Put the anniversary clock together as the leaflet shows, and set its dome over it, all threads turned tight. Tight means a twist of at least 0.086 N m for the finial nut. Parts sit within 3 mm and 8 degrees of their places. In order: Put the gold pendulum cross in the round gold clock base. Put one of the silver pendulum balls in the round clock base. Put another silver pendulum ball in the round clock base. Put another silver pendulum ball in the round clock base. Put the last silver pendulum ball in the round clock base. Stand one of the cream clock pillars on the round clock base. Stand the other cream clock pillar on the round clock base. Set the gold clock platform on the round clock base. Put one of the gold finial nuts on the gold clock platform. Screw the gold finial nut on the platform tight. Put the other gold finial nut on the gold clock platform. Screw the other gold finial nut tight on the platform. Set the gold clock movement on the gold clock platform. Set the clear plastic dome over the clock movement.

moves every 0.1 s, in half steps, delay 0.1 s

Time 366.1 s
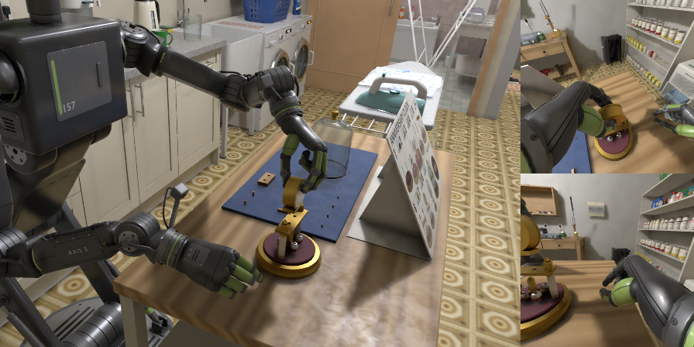C529 R506635398572566522560455434000t515537624i516557626m506544575r490540566l479539559e384638409 L525606432479586453410502544021t515472624i524436625m507436626r490458556l478459551e491593534

L497500502
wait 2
L498498501
hold
L499498503
hold
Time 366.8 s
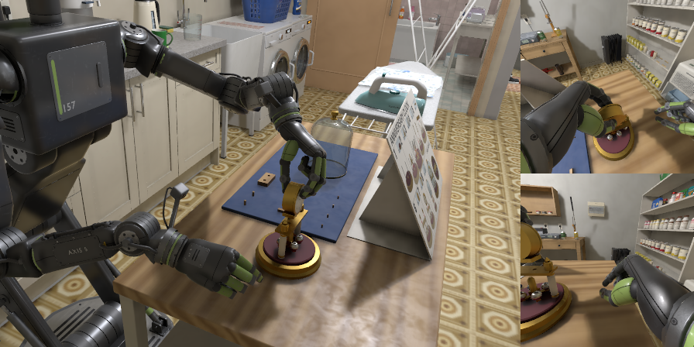C529 R506635398572566522560455434000t515537624i516557626m506544575r490540566l479539559e384638409 L525608432480586453410503544021t515472624i524436625m507436626r490458556l478459551e490594534

hold
hold
L498500501
L498502501502500499500
L500506500
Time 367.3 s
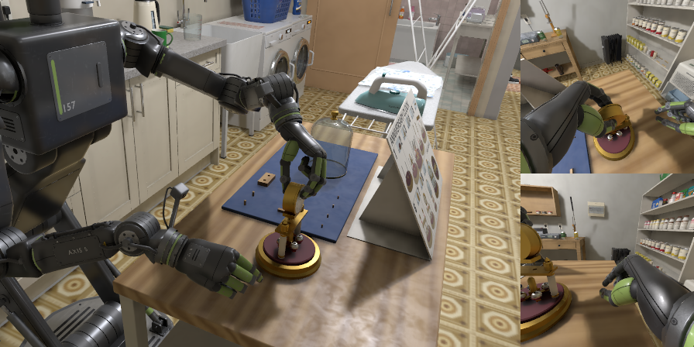C529 R506635398572566522560455434000t515537624i516557626m506544575r490540566l479539559e384638409 L525609432480586453410503544021t515472624i524436625m507436626r490458556l478459551e490594534

L499506498502502499500
L498506501
L498506501
L498506501
